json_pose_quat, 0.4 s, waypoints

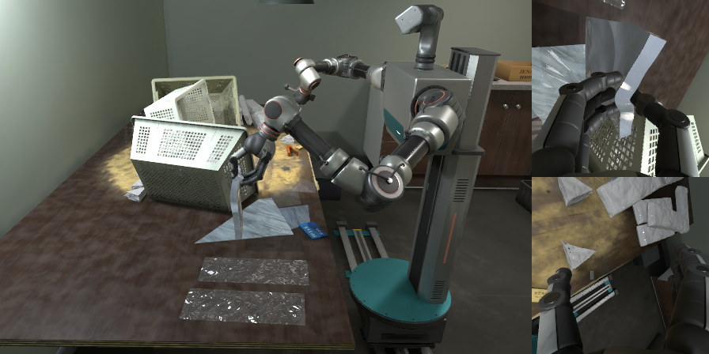R 460 -498 929, 21 -66 -72, -26 -75 61, 126, tips 0 -75 145, 23 74 147, 0 74 147, -23 74 147. L 669 376 941, 50 6 -86, 85 11 51, 14, tips 0 19 144, 23 -7 145, 0 -13 145, -23 -5 144. Base. Camera 586 1458 1429, 1 -91 -41, -100 -1 1
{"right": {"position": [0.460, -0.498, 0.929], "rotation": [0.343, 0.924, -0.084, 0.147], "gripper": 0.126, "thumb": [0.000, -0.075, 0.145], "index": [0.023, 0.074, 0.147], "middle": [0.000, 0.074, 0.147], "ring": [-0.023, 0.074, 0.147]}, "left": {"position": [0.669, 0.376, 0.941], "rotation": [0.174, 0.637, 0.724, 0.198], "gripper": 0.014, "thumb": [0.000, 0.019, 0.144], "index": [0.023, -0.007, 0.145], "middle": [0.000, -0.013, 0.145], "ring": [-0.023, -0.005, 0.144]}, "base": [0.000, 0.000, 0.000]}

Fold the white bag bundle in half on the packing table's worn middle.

{"right": {"position": [0.459, -0.498, 0.929]}, "left": {"position": [0.669, 0.375, 0.943], "rotation": [0.178, 0.636, 0.723, 0.202], "gripper": 0.000, "thumb": [0.000, -0.010, 0.129], "index": [0.023, 0.006, 0.139], "middle": [0.000, 0.005, 0.139], "ring": [-0.023, 0.005, 0.139]}}
